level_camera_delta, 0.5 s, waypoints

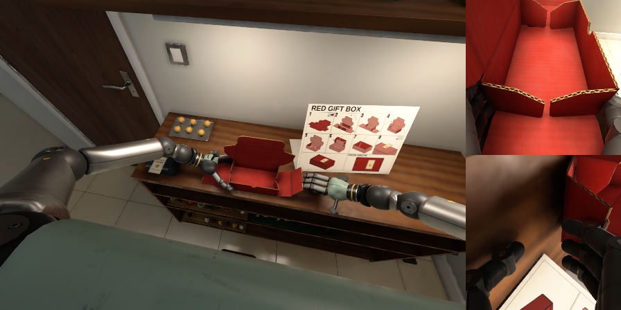R 313 664 310, -64 61 46, -64 -76 11, 40, tips 0 -30 145, 23 28 147, 0 28 146, -23 28 146. L 1 675 373, 89 43 -15, -17 1 -99, 116, tips 0 73 145, 23 -62 149, 0 -61 147, -23 -61 147. Base. Head 11 55. Camera 707, 0 82 57, 100 0 0

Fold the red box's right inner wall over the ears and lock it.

R430492513495490515501t500499501i500500500m500500500r500500500 L500501500499501500502t500501500i500498500m500498500r500498500 B500500500 E499499
